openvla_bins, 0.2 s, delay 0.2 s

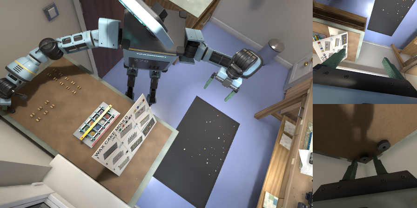R -936 1 1038, -61 46 64, 31 89 -34, 46. L 304 -58 853, -33 62 71, 84 53 -7, 110. Base. Camera 1974, 18 -39 -90

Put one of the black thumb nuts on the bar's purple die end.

128 128 128 128 128 128 34 128 128 128 128 128 128 255 128 128 128
